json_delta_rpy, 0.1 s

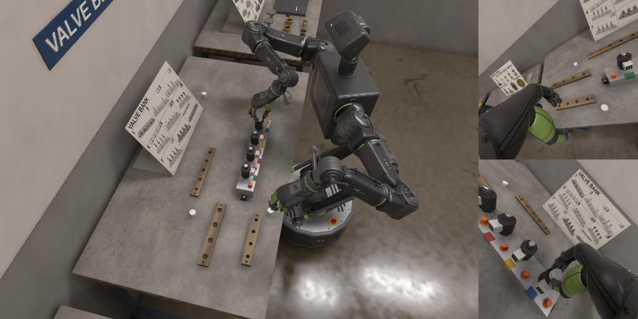R 346 -21 126, 3 1 -100, 100 -1 3, 16, tips 14 30 124, 23 61 126, 5 62 125, -10 43 56, -22 42 51. L 342 473 216, 0 1 -100, -100 0 0, 55, tips 15 -12 125, 23 -81 126, 7 -82 125, -10 -40 66, -21 -40 59. Base. Camera 563 1020 1212, -7 -60 -80, -99 13 -1

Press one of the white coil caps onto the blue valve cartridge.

{"right": {"grip": 0.23, "thumb": {"thumb_x": 0.1, "thumb_y": -2.4, "thumb_z": 0.1}, "index": {"index_x": 0.0, "index_y": 2.1, "index_z": 0.2}, "middle": {"middle_x": -0.1, "middle_y": 1.9, "middle_z": 0.2}}}
